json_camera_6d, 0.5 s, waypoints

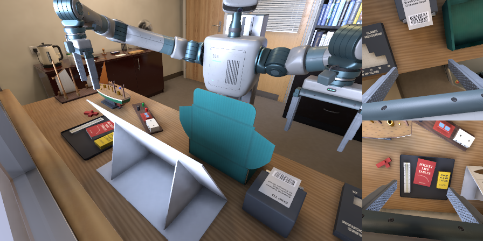R -377 -160 754, 1 85 52, 69 37 -63, 128. L 391 45 543, 2 85 52, -69 -37 63, 128. Base. Camera 492, -1 -85 -52
{"right": {"position": [-0.377, -0.160, 0.754], "rotation": [0.727, -0.364, 0.582, 0.686, 0.371, -0.626], "gripper": 0.128}, "left": {"position": [0.391, 0.045, 0.543], "rotation": [-0.726, 0.367, -0.581, -0.687, -0.368, 0.626], "gripper": 0.128}, "base": [0.000, 0.000, 0.000]}

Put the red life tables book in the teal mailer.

{"right": {"position": [-0.375, -0.119, 0.777], "rotation": [0.740, -0.357, 0.570, 0.673, 0.379, -0.636], "gripper": 0.124}, "left": {"position": [0.391, 0.045, 0.543], "rotation": [-0.726, 0.365, -0.582, -0.687, -0.368, 0.626], "gripper": 0.128}, "base": [0.000, 0.000, 0.000]}
